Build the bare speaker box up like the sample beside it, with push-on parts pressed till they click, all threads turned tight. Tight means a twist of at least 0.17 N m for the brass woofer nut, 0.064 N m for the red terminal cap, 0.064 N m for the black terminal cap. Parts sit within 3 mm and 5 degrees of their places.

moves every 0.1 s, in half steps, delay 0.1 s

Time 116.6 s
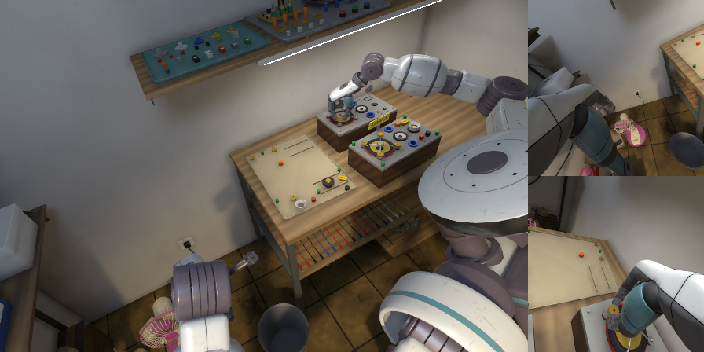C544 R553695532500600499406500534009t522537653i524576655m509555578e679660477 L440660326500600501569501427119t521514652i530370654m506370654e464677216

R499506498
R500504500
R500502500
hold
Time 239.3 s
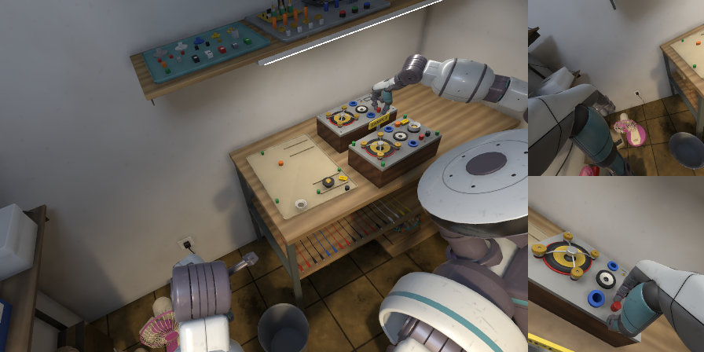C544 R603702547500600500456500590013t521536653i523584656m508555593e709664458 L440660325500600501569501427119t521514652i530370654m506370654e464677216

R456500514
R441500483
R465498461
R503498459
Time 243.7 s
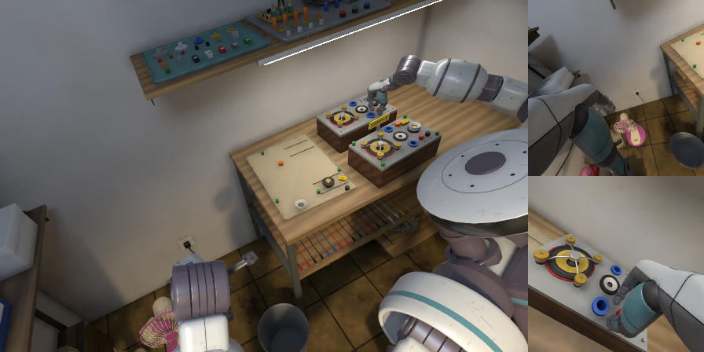C544 R598702546500600500456500590012t521535653i523580655m508555593e706663461 L439661326500600501569501427119t521514652i530370654m506370654e464677216

R535502539
R496502540
R456500514
R443500482e475490520 Le498500501
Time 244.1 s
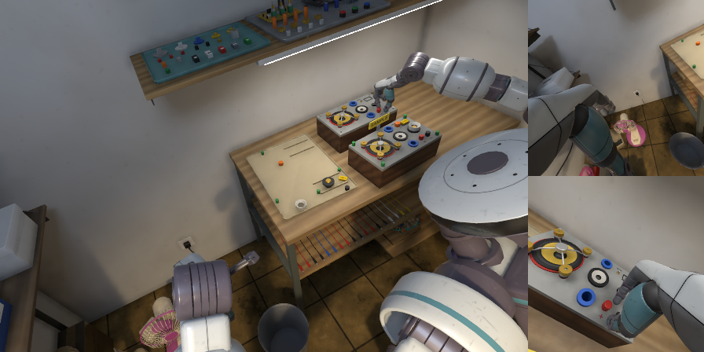C544 R604702552500600500456500590011t522536653i523581655m508555593e707664460 L440660326499600501569501427119t521514652i530370654m506370654e464677216

R465498461
R500496458
R541502485
R559502517
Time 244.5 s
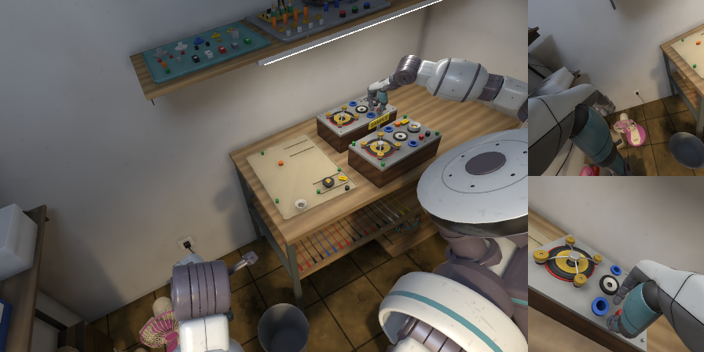C544 R598702546500600500456500590012t521535653i523580655m508555593e706663461 L439661325500600501569501427119t521514652i530370654m506370654e464677216

R535502539
R499500540
R456498514
R441500483
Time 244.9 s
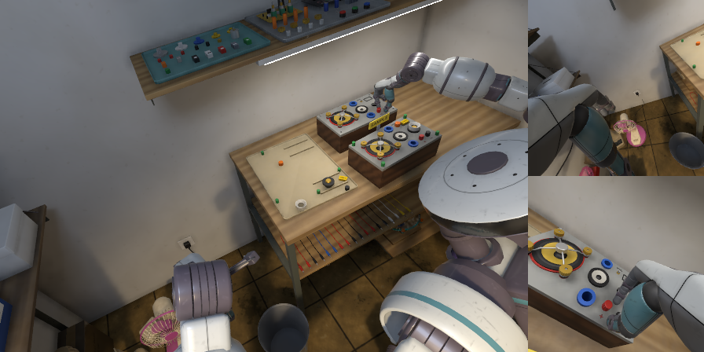C544 R604702552500600500456500590011t522536653i523581655m508555593e707663460 L440660326499600501569501427119t521514652i530370654m506370654e464677216

R465500461
R503500459
R541500485
R557500518
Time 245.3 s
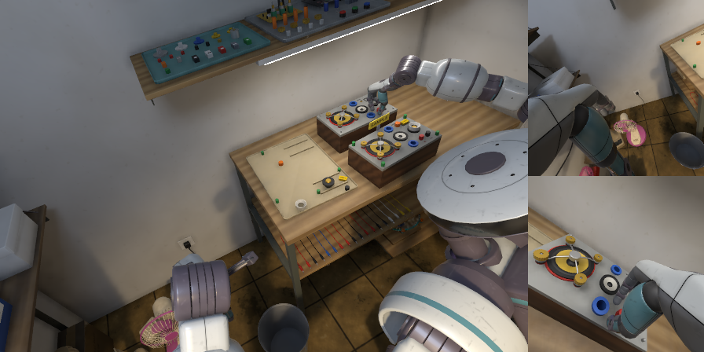C544 R598702546500600500456500590012t521535653i523580655m508555593e706663461 L439661326500600501569501427119t521514652i530370654m506370654e464677216

R535500539
R499500540
R458500513
R441500483
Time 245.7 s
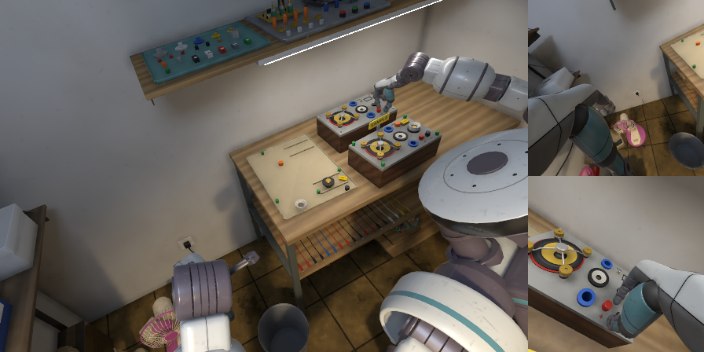C544 R604702552500600500456500590011t522536653i523581655m508555593e707663460 L440660326499600501569501427119t521514652i530370654m506370654e464677216

R465498461
R501498460
R542500487
R559502517
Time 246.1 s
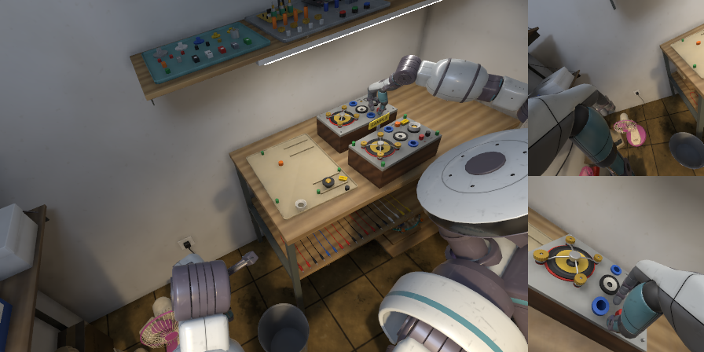C544 R598702546500600500456500590012t521535653i523580655m508555593e706663461 L439661326500600501569501427119t521514652i530370654m506370654e464677216

R535502539
R499502540
R458500513e471492525
R443500482e476490522
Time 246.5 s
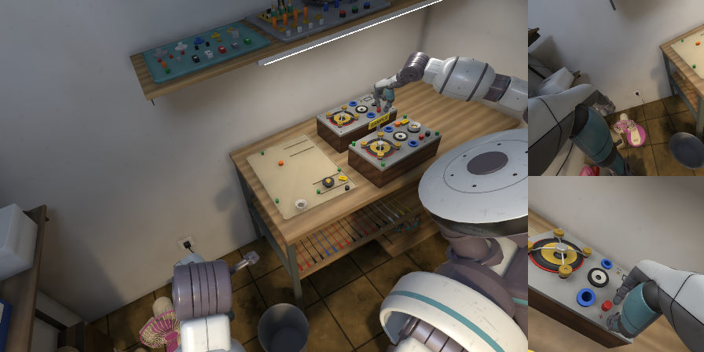C544 R604702552500600500456500590011t522536653i523581655m508555593e707664460 L440660326499600501569501427119t521514652i530370654m506370654e464677216

R464498460
R499498457t506504500
R540500486
R557500518
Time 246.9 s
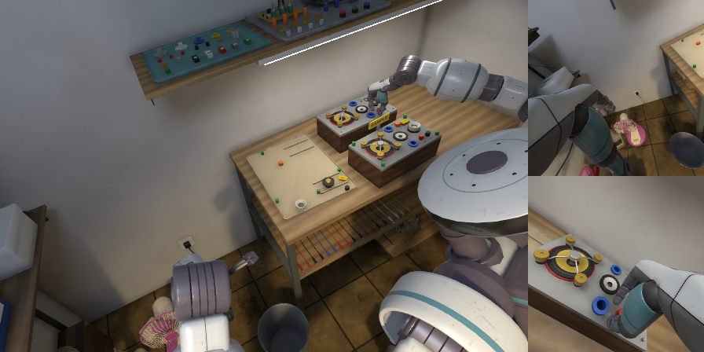C544 R598702546500600500456500590012t521535653i523580655m508555593e706663460 L440661325500600501569501427119t521514652i530370654m506370654e464677216

R536502540
R503502542t499500500i499496499
R459500515
R442500485
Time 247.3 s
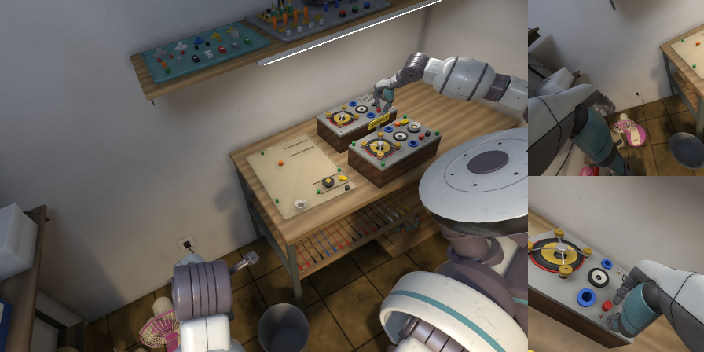C544 R604702552500600500456500590011t522536653i523581655m508555593e707663460 L440660326499600501569501427119t521514652i530370654m506370654e464677216

R474498477
R508498484t509504500
R524500495
Rt502501500
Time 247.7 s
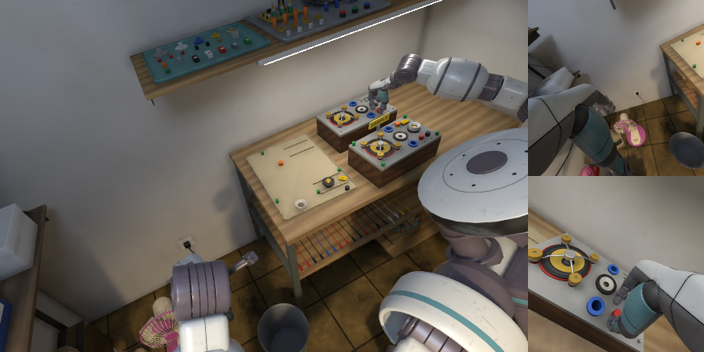C544 R599702549500600500456500590012t521535653i523580655m508555593e706663461 L440661325500600501569501427119t521514652i530370654m506370654e464677216

Rt499500500
Rt499500500
hold
hold
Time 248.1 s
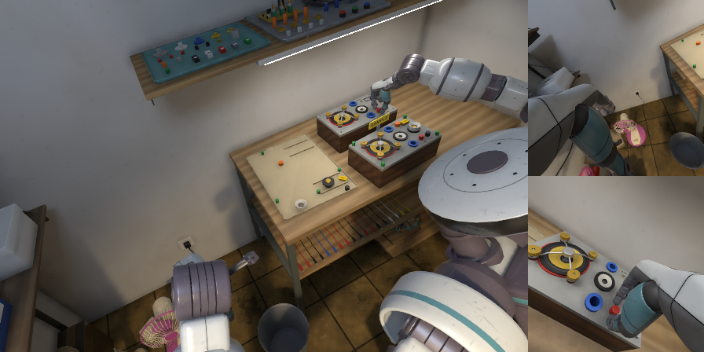C544 R601702549500600500456500590011t522536653i523580655m508555593e707663460 L440660326500600501569501427119t521514652i530370654m506370654e464677216

R500498500
Rt500502500i500499500
Rt500505500i501496500
hold
Rt500505500i501496500
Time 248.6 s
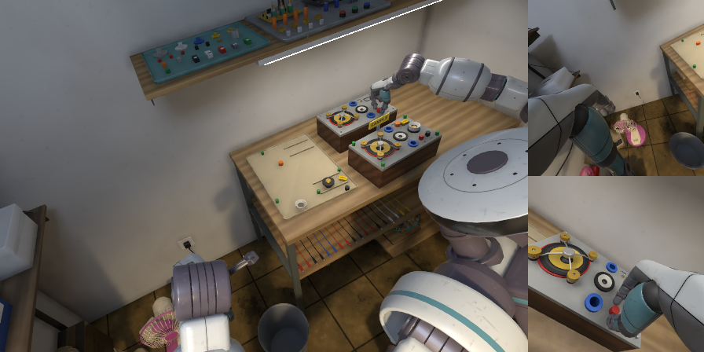C544 R601702549500600500456500590009t522537653i523579655m508555593e707663460 L440660326500600501569501427119t521514652i530370654m506370654e464677216

Rt500499500i500496500
hold
Rt500501500i500501500
Rt500508498i500495498m500500499
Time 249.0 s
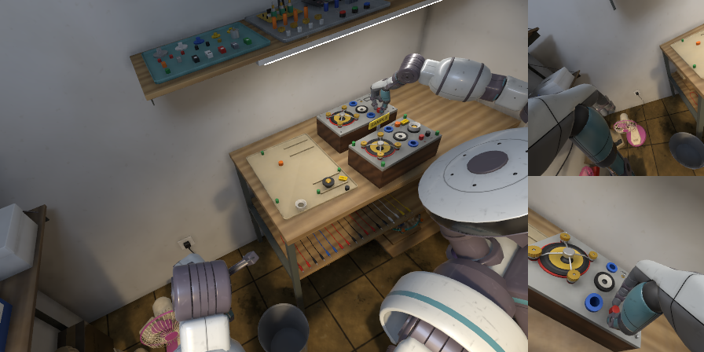C544 R601702549500600500456500590006t522538653i524575655m508555593e707663460 L440660326500600501569501427119t521514652i530370654m506370654e464677216

Rt500512497i501492497m500499496
Rt500509497i501493498
R501498502498506501500m500500496
R501498502498532501500m500500496
R500500500500560500500t501508498m500500496
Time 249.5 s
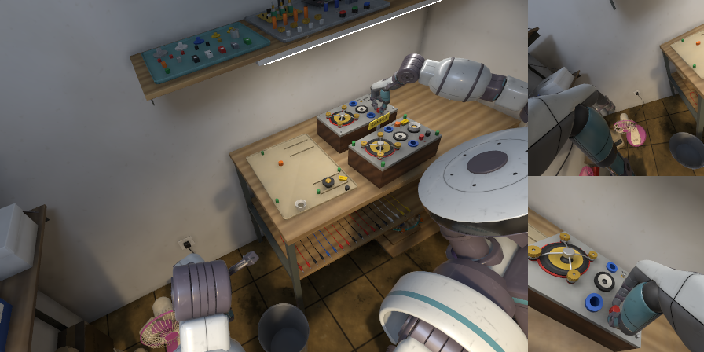C544 R601702549500600500458500591003t522541653i524574654m509554589e707663460 L440660326500600501569501427119t521514652i530370654m506370654e464677216

R500498500502576499500t501509498i501493498m500500496e464488526 Le498500501
R500498500502580499500t503510498i501491498m500500496
R501498502499584498500t504512497i501490497m500500496
R501500502499576498500t505514496i501488496m500500496
